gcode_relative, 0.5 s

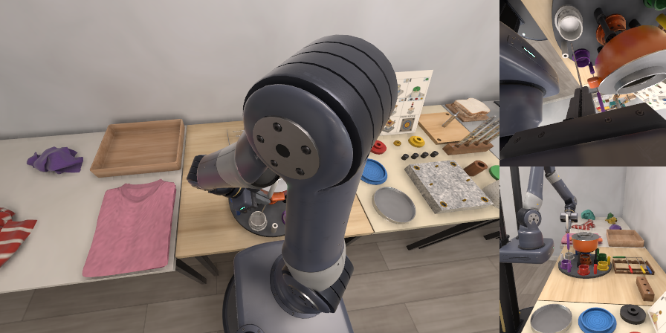R 275 66 215, -2 -67 -74, 100 -1 -1, 3. Base. Head -7 54. Camera 12 145 764, 58 -7 -81, -12 -99 0

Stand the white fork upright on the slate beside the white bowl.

G91 G1 X-31.0 Y-26.9 Z-11.4 A-7.2 B-0.6 C1.0 S0.2
